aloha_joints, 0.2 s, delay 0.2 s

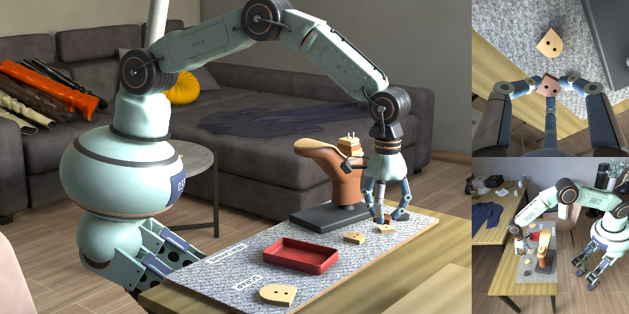R joints 23 51 65 5 55 -99, 559 -249 73, -1 0 -100, 29 96 0, 32, tips 0 -25 146, 20 12 146, -21 13 147. Torso joints 150. Base. Camera 446 -1724 636, -14 95 -28, 99 14 -1
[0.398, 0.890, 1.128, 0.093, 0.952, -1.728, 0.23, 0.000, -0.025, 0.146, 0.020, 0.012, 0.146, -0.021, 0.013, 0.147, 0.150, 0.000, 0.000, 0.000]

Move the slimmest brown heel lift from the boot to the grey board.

[0.396, 0.975, 1.095, 0.095, 0.897, -1.772, 0.12, 0.000, -0.020, 0.145, 0.014, 0.009, 0.144, -0.014, 0.009, 0.143, 0.150, 0.000, 0.000, 0.000]
